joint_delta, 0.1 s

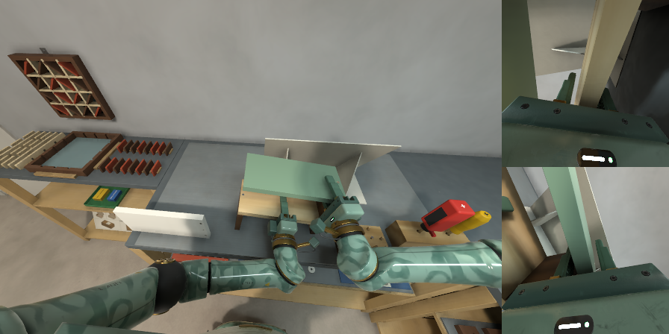R joints 66 51 -114 124 -23 -96 63, 471 -183 219, 99 16 3, -1 -15 99, 38. L joints 33 -4 -86 70 -34 -97 33, 475 -68 108, 100 3 1, 0 16 -99, 36. Torso joints 388. Base. Head 5 46. Camera 130 6 626, 70 6 -72, 8 -100 0

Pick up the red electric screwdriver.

R500502499499498502501500 L500500500499500500500500
